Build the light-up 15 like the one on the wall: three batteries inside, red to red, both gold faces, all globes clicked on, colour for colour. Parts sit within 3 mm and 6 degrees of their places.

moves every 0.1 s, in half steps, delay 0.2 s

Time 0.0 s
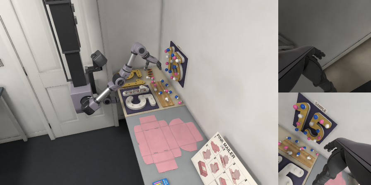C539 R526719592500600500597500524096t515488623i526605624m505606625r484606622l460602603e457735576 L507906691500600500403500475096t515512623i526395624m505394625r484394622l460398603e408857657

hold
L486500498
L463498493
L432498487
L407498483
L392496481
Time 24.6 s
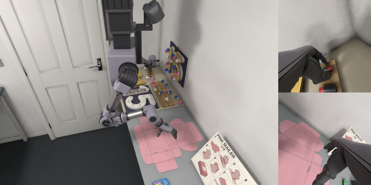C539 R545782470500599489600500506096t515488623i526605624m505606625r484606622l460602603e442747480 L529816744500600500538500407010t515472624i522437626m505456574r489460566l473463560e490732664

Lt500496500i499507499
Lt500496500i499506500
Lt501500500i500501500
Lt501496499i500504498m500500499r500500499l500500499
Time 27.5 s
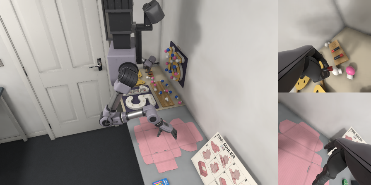C539 R545782470500599489600500506096t515488623i526605624m505606625r484606622l460602603e442747480 L521798697490599494527497404002t514467624i521444626m505455565r488458557l472461552e461707678

L464498390496498501500
L460498390498496498500
L456500391499492496500
L451502394501488496500
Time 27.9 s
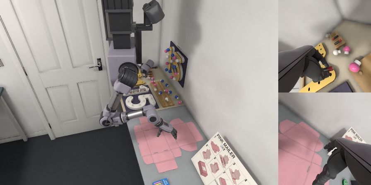C539 R545782470500599489600500506096t515488623i526605624m505606625r484606622l460602603e442747480 L514797674490599492527495404002t514467624i521444626m505455565r488458557l472461552e448720664

L447504396503484495500
L440504403505480493500
L434510406507476493500
L430526417511472492500
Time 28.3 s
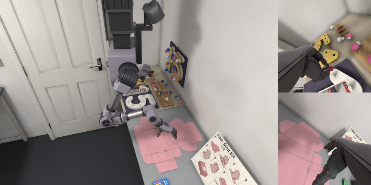C539 R545782470500599488600500506096t515488623i526605624m505606625r484606622l460602603e442747480 L503797653495600494537496407002t514467624i521444626m505455565r488458557l472461552e434735632

L433542429511472492500
L457550454507480495500
L481548476
L497534492
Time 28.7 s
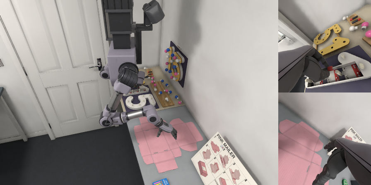C539 R545782470500599488600500506096t515488623i526605624m505606625r484606622l460602603e442747480 L490804639500600500553500415002t514467624i521444626m505455565r488458557l472461552e426735603

L500518498
hold
hold
hold
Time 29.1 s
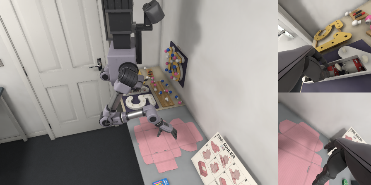C539 R545782470500599489600500506096t515488623i526605624m505606625r484606622l460602603e442747480 L490809638500600500554500416002t514467624i521444626m505455565r488458557l472461552e427736601

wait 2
L502506502500492500500
L505510503500486500500
L505514503
L502516502500496500500
L498516500
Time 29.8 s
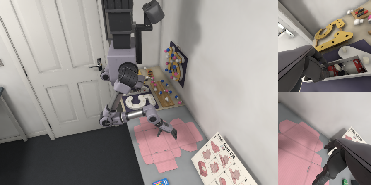C539 R545782470500599489600500506096t515488623i526605624m505606625r484606622l460602603e442747480 L490811639501600500559500419002t514467624i521444626m505455565r488458557l472461552e429738603

L500512500
L500508500
L500506500
hold
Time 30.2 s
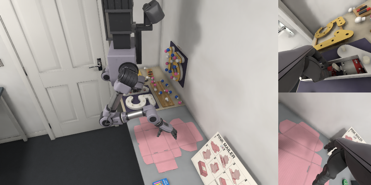C539 R545782470500599489600500506096t515488623i526605624m505606625r484606622l460602603e442747480 L490813639500600500559500419002t514467624i521444626m505455565r488458557l472461552e429738603

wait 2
Lt502496499i500504499
Lt500501500i500501500
Li500499500
Lt500501500
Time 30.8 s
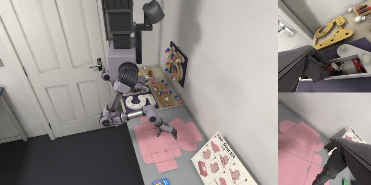C539 R545782470500599489600500506096t515488623i526605624m505606625r484606622l460602603e442747480 L490814639500600500559500419003t514468624i521444626m505455565r488458557l472461552e430739603

Lt500501500i500498500
Lt500502500i500497500
Lt500503500
Lt500504500i501496500
L500500500
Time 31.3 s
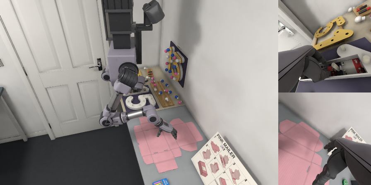C539 R545782470500599489600500506096t515488623i526605624m505606625r484606622l460602603e442747480 L490814639500600500559500419003t514468624i521444625m505455565r488458557l472461552e430739603

L500494500t500505501i501495501
L505484507t500509501i501490502
L512472525t500513501i502484501m500501505r500501504l500501503
L525464549498504500500t500512501i501484501m500500506r500501505l500501505
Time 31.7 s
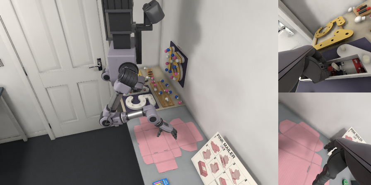C539 R545782470500599489600500506096t515488623i526605624m505606625r484606622l460602603e442747480 L490813639500600500559500419005t515469624i521442625m505455565r488458557l472461552e429738604

L541462577496512501500t500503500i501484501m500500506r500501506
L552466594494520503500t500497500i500499500m500500505r500501505l500501504
L561470604494524501500t507491500i500505500
L564476612496522501500t513485500i499507500m500501503r500500502
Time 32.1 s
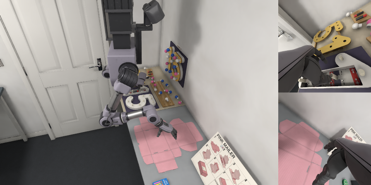C539 R544782469500599489600501506096t515488623i526605624m505606625r484606622l460602603e442747480 L495807649499600497555498416030t506486624i523425626m505456571r489459563l473462557e432737625

L552484608498518502500t503494500r500500501l500500501
L545492601501514504500t500498500
L545494601500510502500
L547494604502508500500
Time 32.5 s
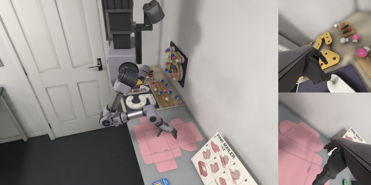C539 R545782470500599489600500506096t515488623i526605624m505606625r484606622l460602603e442747480 L506803668498600495543496410015t516474624i522432626m505457574r489460565l473463559e440728651

L545496605
L547500602504502497500
L547502602506500497500
L547506600506500497500
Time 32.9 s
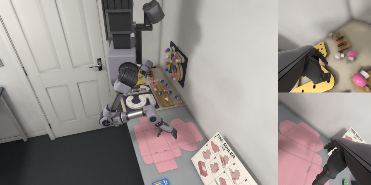C539 R545782470500599489600500506096t515488623i526605624m505606625r484606622l460602603e442747480 L515802689497600496538497407014t515474625i522433626m505457574r489460566l473463559e453716670

L546512599505500495500
L540518583
L526526559504500497500
L514524528
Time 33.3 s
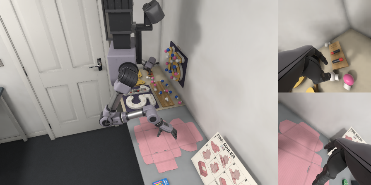C539 R545782470500599489600500506096t515488623i526605624m505606625r484606622l460602603e442747480 L527804712500600499538499407014t515474625i522433626m505457574r489460566l473463559e465719672

hold
hold
hold
hold
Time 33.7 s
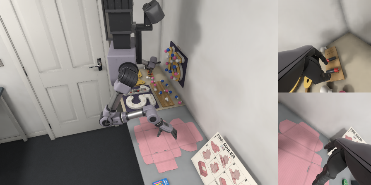C539 R545782470500599489600500506096t515488623i526605624m505606625r484606622l460602603e442747480 L530807718500600500538500407014t515474625i522433626m505457574r489460566l473463559e468724669

L500502500
hold
hold
hold
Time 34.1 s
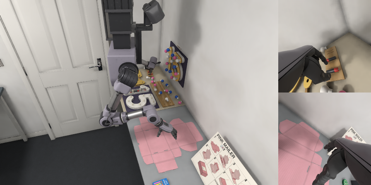C539 R545782470500599489600500506096t515488623i526605624m505606625r484606622l460602603e442747480 L530807718500600500538500407014t515474625i522433626m505457574r489460566l473463559e468724669

L504510499
L508522501
L510534503
L507538503
L503534504500500500500
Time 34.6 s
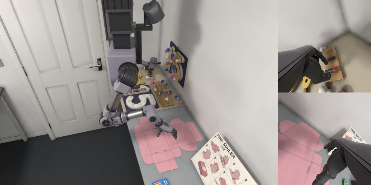C539 R545782470500599489600500506096t515488623i526605624m505606625r484606622l460602603e442747480 L531810718500600500538500407014t515474625i522433626m505457574r489460566l473463559e470729665

L500524502
L500512500500500500500
hold
Lt500498500i500502500
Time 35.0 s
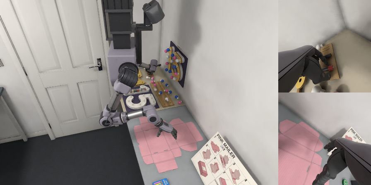C539 R545782470500599489600500506096t515488623i526605624m505606625r484606622l460602603e442747480 L531816719500600500538500407014t515474624i522433626m505457574r489460566l473463559e473734662

Lt500495500i500505500
L500502500
Lt500495500i499506500
Lt500495500i499506500
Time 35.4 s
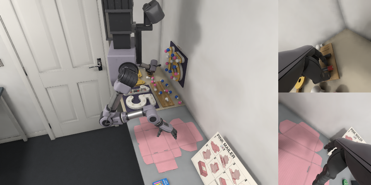C539 R545782470500599489600500506096t515488623i526605624m505606625r484606622l460602603e442747480 L531816719500600500538500407010t515471625i522436626m505457574r489460566l473463559e473734662

Lt500495500i499506500
Lt500495500i499507500
Lt500500499i499507499
Lt500498499
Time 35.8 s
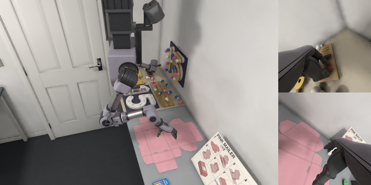C539 R545782470500599489600500506096t515488623i526605624m505606625r484606622l460602603e442747480 L532816719500600500538500407003t515467625i521441627m505457574r489460566l473463559e473734662

Lt501493498i500507497m500500499l500500499
Lt501489498i499508497m500500497r500500497l500500497
hold
Lm500500497r500500497
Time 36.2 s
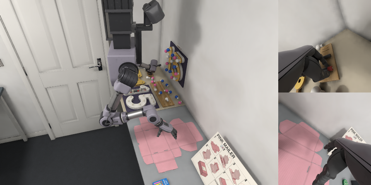C539 R545782470500599489600500506096t515488623i526605624m505606625r484606622l460602603e442747480 L532816719500600500538500407001t514467624i521443626m505457573r489460565l473463558e473734662

Lm500500497r500500497l500500498
L498504498t502492498i499509497m500500497l500500498
Lm500500497r500500497l500500498
hold
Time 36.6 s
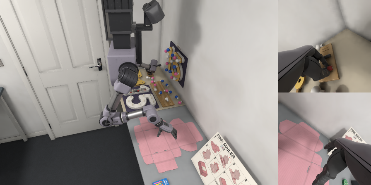C539 R545782470500599489600500506096t515488623i526605624m505606625r484606622l460602603e442747480 L532816719500600500538500407001t514466625i521443626m505457570r489460561l473463556e473734662

Lm500500497r500499498l500499498
hold
hold
L497478494m500499498r500499499l500499499
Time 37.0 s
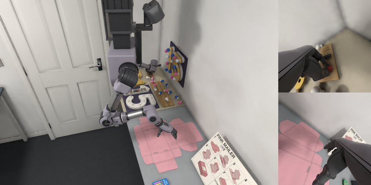C539 R545782470500599489600500506096t515488623i526605624m505606625r484606622l460602603e442747480 L532816719500600500538500407001t514466625i521443626m505457566r488459559l473462553e473734662

L494452487500498500500
L489430467500496500500
L483426440498494500500
L475440411498494500500
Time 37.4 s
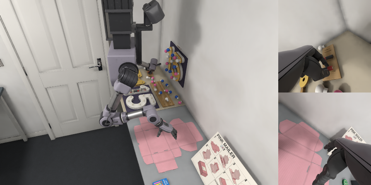C539 R545782470500599489600500506096t515488623i526605624m505606625r484606622l460602603e442747480 L530808716500600501539500408001t514466625i521443626m505456564r488458558l472461552e468726667

L469460395498494502500
L468476387498494502500
L468484387498494500500
L468492389498492500500
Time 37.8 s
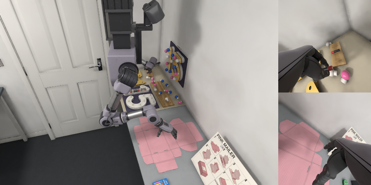C539 R545782470500599489600500506096t515488623i526605624m505606625r484606622l460602603e442747480 L525799699500600501542500409001t514466625i521443626m505456564r488458558l472461552e462717673

L468496389498492500500
L470500387498492500500
L468502385498494500500
L468504385500494502500
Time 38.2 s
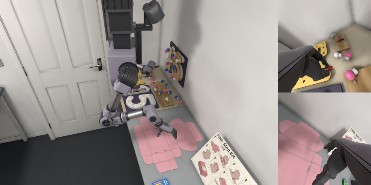C539 R545782470500599489600500506096t515488623i526605624m505606625r484606622l460602603e442747480 L518797674501600500547500412001t514466625i521443626m505456564r488458558l472461552e450730656

L468510387500492502500
L471524393500492500500
L474540405500494500500
L481550436
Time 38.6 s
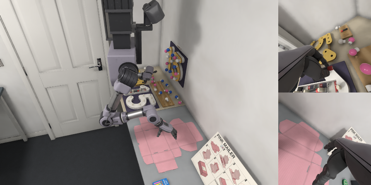C539 R545782470500599488600500506096t515488623i526605624m505606625r484606622l460602603e442747480 L511799652500600500552500414001t514466625i521443626m505456564r488458558l472461552e443745623

L492548471500498500500
L497532496
L500518500
hold
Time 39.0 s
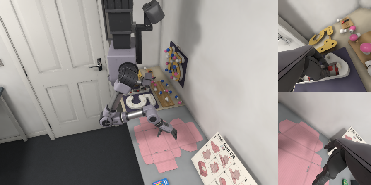C539 R545782470500599489600500506096t515488623i526605624m505606625r484606622l460602603e442747480 L509808643500600500553500415001t514466625i521443626m505456564r488458558l472461552e443747608

hold
hold
hold
hold
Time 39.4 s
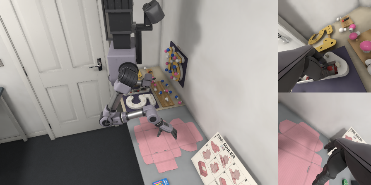C539 R545782470500599489600500506096t515488623i526605624m505606625r484606622l460602603e442747480 L509809643500600500553500415001t514466625i521443626m505456564r488458558l472461552e443747608

hold
hold
hold
hold
